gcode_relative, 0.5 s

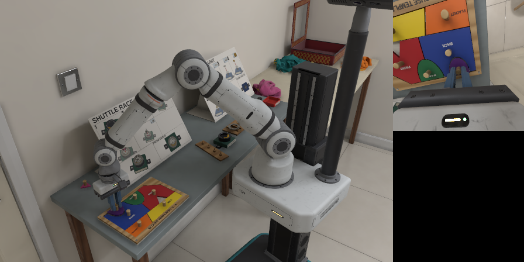R 554 -289 38, 1 0 -100, 100 4 1, 13. Base. Camera 906 549 844, -57 -64 -51, -74 67 -3

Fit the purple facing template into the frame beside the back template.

G91 G1 X-0.1 Y-0.3 Z-8.0 A0.0 B0.0 C0.0 S7.8
